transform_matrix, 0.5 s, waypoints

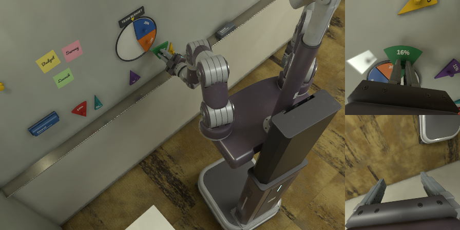R 296 -459 853, 0 0 -100, 0 100 0, 94. L 564 157 1031, 98 20 0, -14 69 -71, 13. Base. Camera -430 583 2237, 47 -21 -86, -49 -87 -6
right matrix: -1.000 0.000 -0.002 0.296 0.000 1.000 0.003 -0.459 0.002 0.003 -1.000 0.853; gripper: 0.094
left matrix: 0.141 -0.138 0.980 0.564 -0.699 0.687 0.197 0.157 -0.701 -0.713 0.000 1.031; gripper: 0.013
base: 0.000 0.000 0.000

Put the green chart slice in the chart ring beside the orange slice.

right matrix: -1.000 0.000 -0.002 0.296 0.000 1.000 0.001 -0.459 0.002 0.001 -1.000 0.853
left matrix: -0.035 -0.206 0.978 0.549 0.174 0.962 0.209 0.241 -0.984 0.177 0.002 1.073; gripper: 0.007
